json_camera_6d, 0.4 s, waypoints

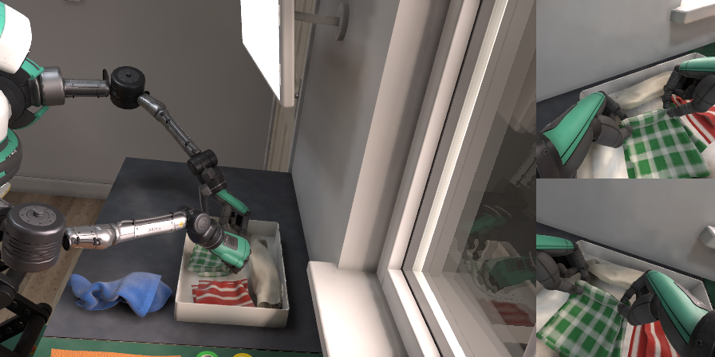R -92 208 1295, -17 61 77, 99 12 12, 0, tips 17 39 123, 16 56 124, 7 45 62, -10 43 56, -22 42 51. L -96 165 1382, -14 99 2, -98 -14 -12, 0, tips 14 -40 123, 17 -56 124, 7 -45 63, -10 -43 56, -22 -42 51. Base. Camera 808, 13 -89 -44
{"right": {"position": [-0.092, 0.208, 1.295], "rotation": [0.023, -0.782, 0.622, 0.986, 0.122, 0.117], "gripper": 0.000, "thumb": [0.017, 0.039, 0.123], "index": [0.016, 0.056, 0.124], "middle": [0.007, 0.045, 0.062], "ring": [-0.010, 0.043, 0.056], "little": [-0.022, 0.042, 0.051]}, "left": {"position": [-0.096, 0.165, 1.382], "rotation": [0.116, 0.032, -0.993, -0.983, -0.138, -0.120], "gripper": 0.000, "thumb": [0.014, -0.040, 0.123], "index": [0.017, -0.056, 0.124], "middle": [0.007, -0.045, 0.063], "ring": [-0.010, -0.043, 0.056], "little": [-0.022, -0.042, 0.051]}, "base": [0.000, 0.000, 0.000]}

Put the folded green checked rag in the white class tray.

{"right": {"position": [-0.091, 0.219, 1.301], "rotation": [0.045, -0.778, 0.627, 0.975, 0.172, 0.142], "gripper": 0.000, "thumb": [0.016, 0.046, 0.121], "index": [0.017, 0.050, 0.122], "middle": [0.007, 0.045, 0.063], "ring": [-0.010, 0.043, 0.056], "little": [-0.022, 0.042, 0.051]}, "left": {"position": [-0.096, 0.176, 1.388], "rotation": [0.144, 0.041, -0.989, -0.972, -0.181, -0.149], "gripper": 0.000, "thumb": [0.017, -0.057, 0.116], "index": [0.019, -0.039, 0.117], "middle": [0.007, -0.045, 0.063], "ring": [-0.011, -0.043, 0.056], "little": [-0.022, -0.042, 0.051]}, "base": [0.000, 0.000, 0.000]}
